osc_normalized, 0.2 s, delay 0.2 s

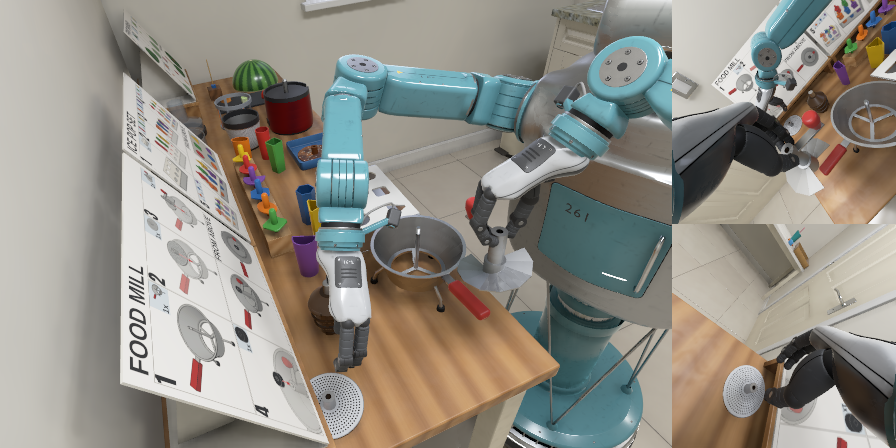R 655 -140 914, 22 -8 -97, 55 84 5, 43, tips 15 18 125, 24 75 125, 6 76 125. L 434 -54 1032, 0 0 -100, -88 47 0, 13, tips 16 -33 125, 23 -61 125, 7 -61 126. Base. Camera 857 137 1404, -47 -62 -63, -75 65 -8

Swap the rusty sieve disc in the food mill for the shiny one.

[0.029, -0.009, -0.111, -0.027, 0.000, 0.100, 0.11, 0.000, 0.000, 0.000, 0.000, 0.000, 0.000, 0.000, 0.000, 0.000, 0.000, 0.000, 0.000, 0.000, 0.000, 0.000, 1.00, 0.000, 0.000, 0.000, 0.000, 0.000, 0.000, 0.000, 0.000, 0.000, 0.000, 0.000, 0.000]
